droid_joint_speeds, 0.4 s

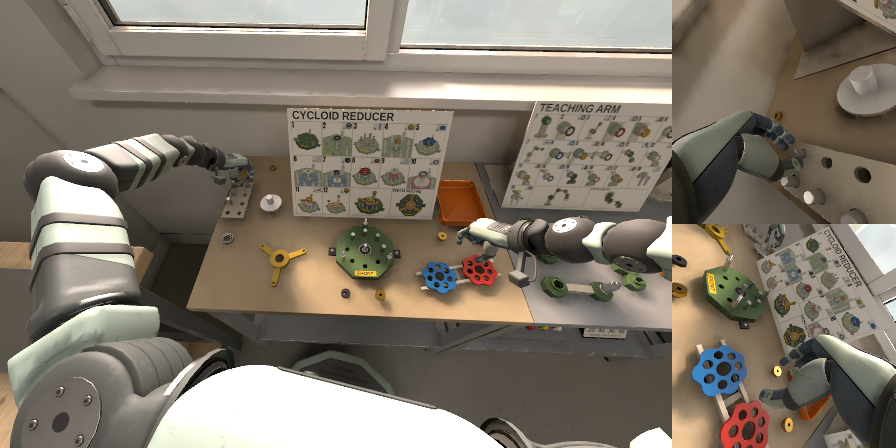R joints 146 38 2 122 -3 -5 -71, 453 -225 121, 0 0 -100, 71 71 1, 26, tips 13 12 105, 12 66 105, 5 36 62, -9 34 56. L joints 104 48 32 60 8 -28 -76, 610 417 43, -1 0 -100, -90 43 0, 20, tips 12 -23 104, 20 -55 106, 5 -55 105, -8 -33 55. Torso joints 645. Base. Head 12 56. Camera 124 16 635, 54 12 -83, 21 -98 0

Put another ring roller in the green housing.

[0.00, 0.00, 0.00, 0.00, 0.00, 0.00, 0.00, 0.67, 0.000, 0.000, 0.000, 0.000, 0.000, 0.000, 0.000, 0.000, 0.000, 0.000, 0.000, 0.000, -0.03, -0.01, 0.01, -0.02, -0.02, 0.00, 0.00, 0.76, 0.000, 0.000, 0.000, 0.000, 0.000, 0.000, 0.000, 0.000, 0.000, 0.000, 0.000, 0.000, 0.000, 0.000, 0.000, 0.000, 0.00, 0.00]
